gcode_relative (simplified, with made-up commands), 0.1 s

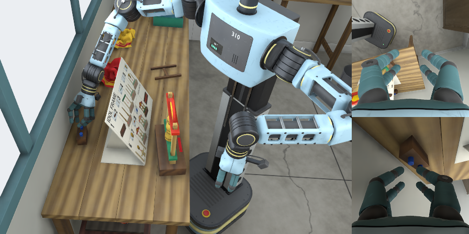R 582 -325 90, 54 21 -82, -36 93 0, 23, tips 19 -20 131, 19 19 131, -19 20 131, -19 -20 131. L 402 329 309, -1 -2 -100, 84 54 -2, 43, tips 19 30 131, 19 -30 131, -19 -30 131, -19 30 131. Base. Camera 897 617 1098, -48 -52 -71, -78 62 7

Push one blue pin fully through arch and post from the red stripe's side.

T1 G91 G1 X0.5 Y0.2 Z-2.6 A0.0 B0.0 C0.0 S22.1
T1 M100 (thumb) 0.0 1.1 -0.1
T2 G91 G1 X0.0 Y0.0 Z0.0 A0.0 B0.0 C0.0 S43.7
